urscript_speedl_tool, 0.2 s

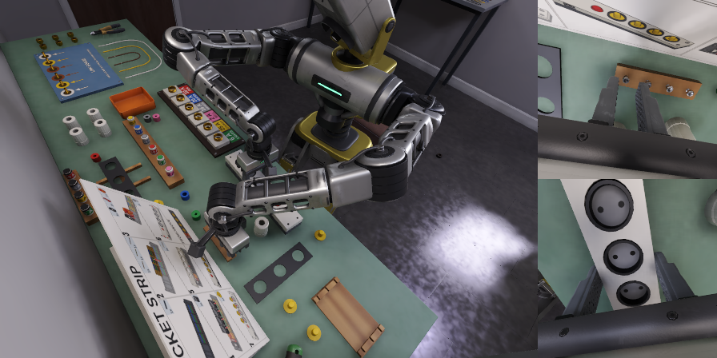R 18 658 508, -1 100 -1, -80 -1 -61, 59. L -46 645 278, 0 100 0, -63 0 77, 22. Base. Camera 696, 7 79 61, 100 -9 0

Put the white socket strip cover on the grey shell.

speedl(in_tool([0.005, -0.001, 0.014, 0.01, 0.08, -0.03]), a=5) # right
rq_move(141) # right
speedl(in_tool([0.000, 0.000, 0.000, 0.00, 0.00, 0.00]), a=5) # left
rq_move(204) # left
set_base([0.000, 0.000, 0.00])
